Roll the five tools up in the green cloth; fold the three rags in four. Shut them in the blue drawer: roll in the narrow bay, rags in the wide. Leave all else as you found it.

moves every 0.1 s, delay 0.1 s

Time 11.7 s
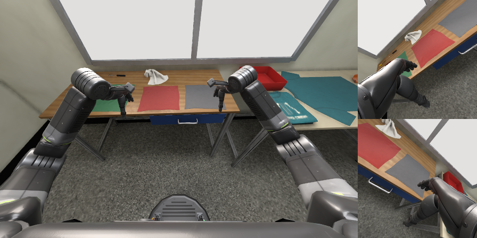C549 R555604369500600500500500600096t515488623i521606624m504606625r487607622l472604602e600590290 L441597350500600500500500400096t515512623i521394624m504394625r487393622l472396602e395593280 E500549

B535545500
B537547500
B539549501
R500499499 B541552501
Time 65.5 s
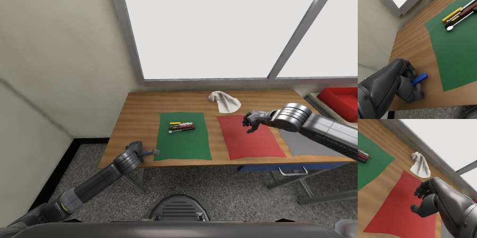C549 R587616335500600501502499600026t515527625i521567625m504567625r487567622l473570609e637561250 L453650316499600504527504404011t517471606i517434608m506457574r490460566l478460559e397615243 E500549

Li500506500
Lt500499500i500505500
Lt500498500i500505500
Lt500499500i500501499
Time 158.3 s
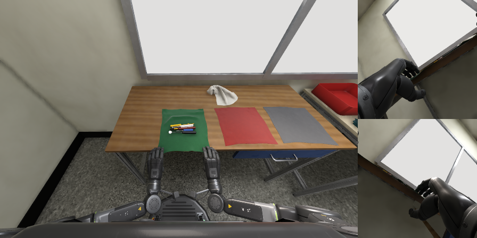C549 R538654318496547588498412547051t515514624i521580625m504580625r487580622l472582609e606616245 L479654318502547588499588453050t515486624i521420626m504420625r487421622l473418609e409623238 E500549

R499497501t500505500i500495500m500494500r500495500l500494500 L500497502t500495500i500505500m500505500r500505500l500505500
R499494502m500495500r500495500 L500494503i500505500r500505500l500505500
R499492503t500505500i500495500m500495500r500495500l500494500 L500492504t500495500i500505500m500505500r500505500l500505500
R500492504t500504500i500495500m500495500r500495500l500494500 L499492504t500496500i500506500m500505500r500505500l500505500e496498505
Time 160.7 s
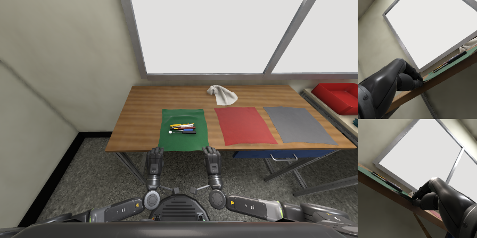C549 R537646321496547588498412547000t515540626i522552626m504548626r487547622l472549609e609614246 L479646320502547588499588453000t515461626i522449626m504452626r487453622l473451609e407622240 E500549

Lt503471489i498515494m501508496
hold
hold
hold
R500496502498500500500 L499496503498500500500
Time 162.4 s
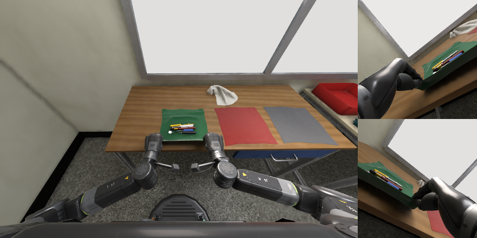C549 R538633330498582558498442582000t515543624i523549625m504548626r487547622l472549609e614605256 L479633329502582558498558418000t514458626i521450626m504452626r487453622l473451609e405619250 E500549

R500491520485500500500 L500491520485500500500e509494530
R501492521484500500500 L501492521485500500500
R501493521484500499500 L500493521485500501500
R500494522485500499500 L500494522485500501500
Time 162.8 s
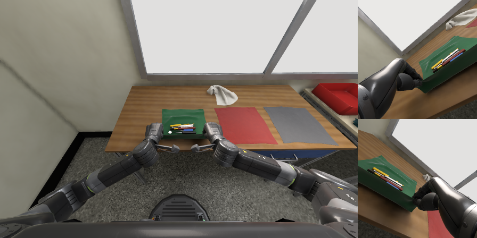C549 R538630337499593538497462593000t515543624i523549625m504548626r487547622l472549609e613601266 L479630336501593538498538408000t514458626i521450626m504452626r487453622l473451609e409617262 E500549

R500495522485500500500 L500495522484500500500
R500496522484500500500e491487526 L500496522484500500500
R501498522485500500500e489487525 L500498522485500500500
R500500522485500500500e487489523 L500500522486500501500
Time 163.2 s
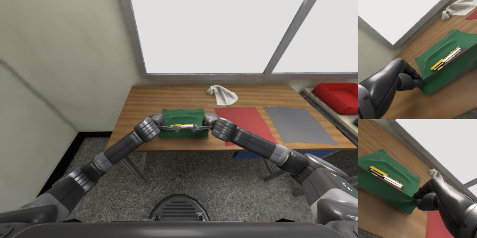C549 R538628345499599516497484599000t515543624i523549625m504548626r487547622l472549609e609596277 L479628345501599516497516401000t514458626i521449626m504451626r487453622l473451609e415613275 E500549

R500501522485500499500 L500501522486500501500
R500503522486500499500 L500504522486500500500
R500506522487500500500 L500506522486500500500
R501507521487500500500 L500507521487500500500
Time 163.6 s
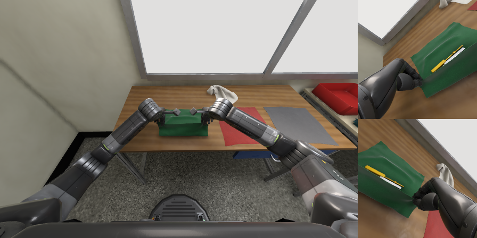C549 R538630354500600493497507600000t515544624i523549625m504548626r487547622l472549609e602592287 L479630354500600494497494400000t514458625i521449626m504451626r487453622l473451609e421608285 E500549

R501508521487500499500 L500508521487500501500
R500509520486500499500 L499510520486499501500
R500510519486500500500 L499510518486499500500
R501512517488500500500 L500512517488500500500
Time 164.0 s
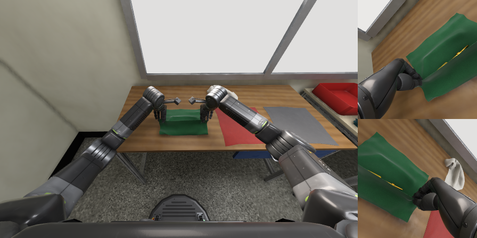C549 R538634363500596473497527596000t515544624i523549625m504549626r487547622l472549609e593589295 L480634362499596473498473404000t514457625i521449626m504451626r487453622l473451609e430601293 E500549

R501514514491500499500 L500514515491500500500
R500514511493500499500 L500513511493500501500
R500512508494500499500 L499512507495500501500
R500509505496500500500 L499509505496500500500
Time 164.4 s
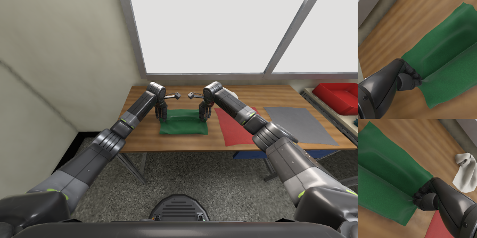C549 R538640369501591458497542590000t515544624i523549625m504549626r487547622l472549609e582587300 L480639368499591458498458409000t514457625i521449626m504451626r487453622l473451609e439595299 E500549

R500506503497500500500 L499506503497500500500
L499503501
hold
R501499499 L500499499
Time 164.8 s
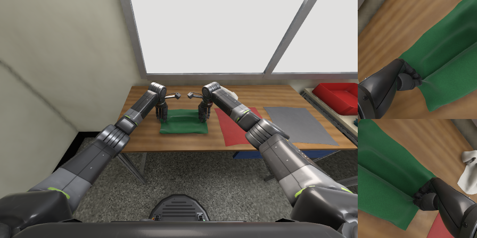C549 R538643370501588453497547588000t515544624i523549625m504549626r487547622l472549609e577586303 L480643370499588453498453412000t514457625i521449626m504451626r487453622l473451609e442592301 E500549

hold
hold
R500501498 L499501498
R500503498 L499503498
R500503498 L499502498
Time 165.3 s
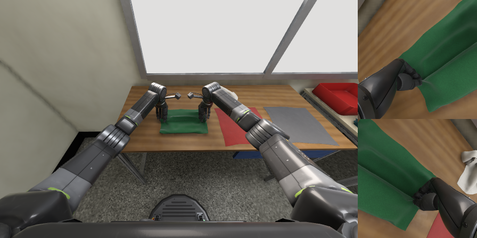C549 R538643370501588453497547588000t515544624i523549625m504549626r487547622l472549609e577586302 L480643370499588453498453412000t514457625i521449626m504451626r487453622l473451609e442593301 E500549

hold
R500499498
hold
Lt503475490
R500498499t502512495i498494497m500499498r500505500l499505501 Lt502485494i500508496m500501497r500494500l498495501
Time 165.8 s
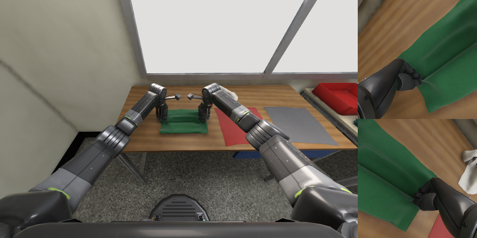C549 R538644370501588453497547588000t515544624i523549625m504549626r487547622l472549609e577587302 L480644370499588453498453412000t514457625i521449626m504451626r487453622l473451609e442593301 E500549

R500497500t501494499i499507500m500511499r500513500l499513501 L499498499t501504499i501492501m500490499r500487500l498488501
R500496500t500481501i498517500m500518500r500521500l500520500 L499497500t500518499i500484499m500482499r499480500l499481500
R500497500t501478501i499518501m500516500 L500496500t500521499i499483500r500486500
R499497500i498515500m500512500l501508499 L501496500i499487499m500488500r501491500l501492499
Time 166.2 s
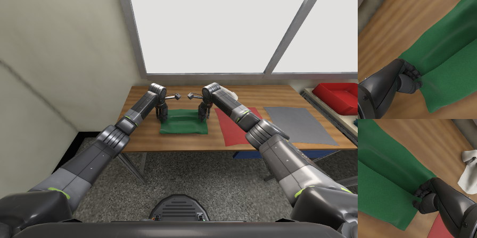C549 R539643370501588453497547588012t515534624i522560626m504562625r487563622l471565610e577586302 L479643370499588453498453412012t515466624i521438626m504438625r487437622l471436610e442593301 E500549

R499496500t500494500i499506500m500505500r500504500l501505499 Lt500506500i500495500m500495500r501495500l501494499
R499496500t500499500i499501499m500502500l501503500 L500497500
R499497500t500501500 L500497500i500501500l501497500
R499497500i500499500 L500496500
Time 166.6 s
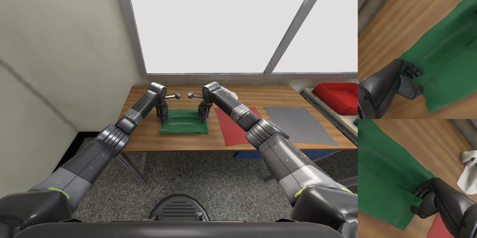C549 R539643371501588453497547588031t515523624i521570625m504569625r487570622l473572609e577586303 L480643370499588453498453412031t515476624i521430626m504430625r488430622l472428609e442592301 E500549

R500497500
R500497499
L499498499
hold
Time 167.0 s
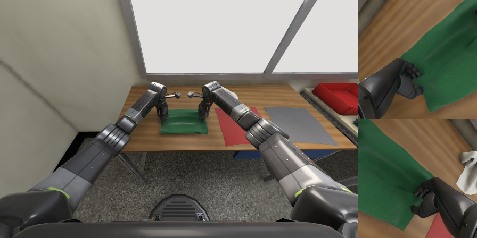C549 R539642371501588453497547588030t515524624i521569626m504569625r487570622l473572609e577585303 L480642370499588453498453412030t515476624i521431625m504430625r488430622l473428609e443592302 E500549

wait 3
L500499498
R499498497 L500498497
hold
hold
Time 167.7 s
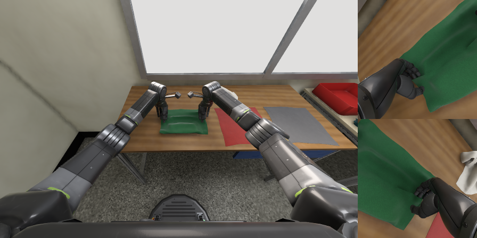C549 R538642371501588453497547588030t515524624i521569626m504569625r487570622l473572609e577586303 L480642370499588453498453412030t515476624i521431625m504430625r488430622l473428609e442592301 E500549

L500499498
hold
hold
R500495500t500497500i500503500m500503500r500503500l500503500 L499496500t500503500i500497500m500497500r500497500l500497500
R500492501t500495500i500505500m500505500r500505500l500505500 L499492502t500505500i500495500m500495500r500495500l500495500
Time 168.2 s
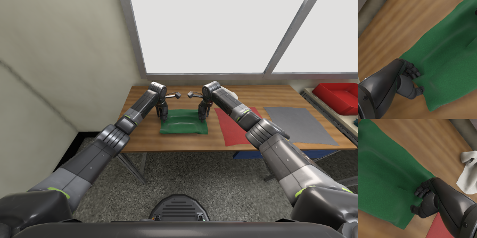C549 R538642371501588453497547588030t515524624i521569626m504570625r487570622l473572609e577586303 L480642370499588453498453412030t515476624i521431625m504430625r488430622l473428609e442592301 E500549

R500488504 L500488504
R500486506 L500486506
R500486509504501500500 L500486510504500500500
R499488513509501500500 L499488513508501499500
